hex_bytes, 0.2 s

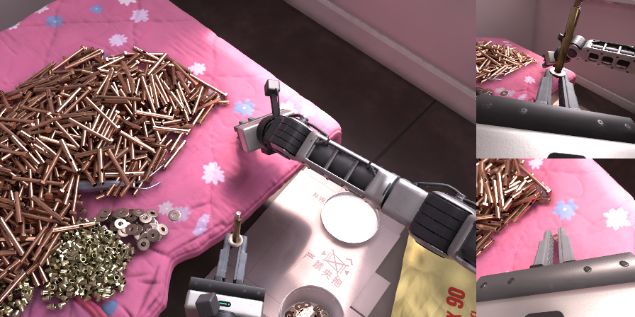R 53 941 718, -33 68 66, 90 1 44, 10. L 23 814 386, 15 0 99, 99 0 -15, 12. Camera 972, 3 83 56, 100 -3 0

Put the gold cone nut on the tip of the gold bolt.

8E07B96AF896802778FFF800800800800800800FFF
